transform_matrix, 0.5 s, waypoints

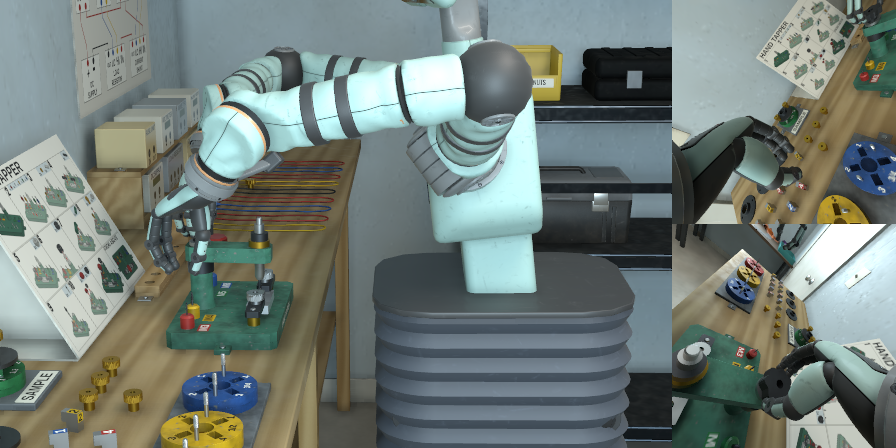R 457 51 159, 0 -1 -100, 46 89 -1, 37, tips 13 15 104, 20 64 105, 5 64 105. L 403 454 218, 0 0 -100, -94 34 0, 19, tips 13 -24 105, 20 -55 105, 5 -55 105. Base. Camera 128 1760 617, 6 -96 -26, -100 -6 -1
right matrix: -0.889 0.459 -0.001 0.457 0.458 0.889 -0.012 0.051 -0.004 -0.012 -1.000 0.159; gripper: 0.037; thumb: 0.013 0.015 0.104; index: 0.020 0.064 0.105; middle: 0.005 0.064 0.105
left matrix: -0.342 -0.940 0.000 0.403 -0.940 0.342 -0.002 0.454 0.002 -0.001 -1.000 0.218; gripper: 0.019; thumb: 0.013 -0.024 0.105; index: 0.020 -0.055 0.105; middle: 0.005 -0.055 0.105
base: 0.000 0.000 0.000

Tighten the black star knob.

right matrix: -0.026 1.000 -0.002 0.458 1.000 0.026 -0.007 0.051 -0.007 -0.002 -1.000 0.159; gripper: 0.022; thumb: 0.014 0.026 0.102; index: 0.019 0.058 0.104; middle: 0.005 0.057 0.103
left matrix: -0.342 -0.940 0.000 0.403 -0.940 0.342 0.000 0.454 0.000 0.000 -1.000 0.218; thumb: 0.013 -0.024 0.104; index: 0.020 -0.056 0.105; middle: 0.005 -0.055 0.104
base: 0.000 0.001 0.000
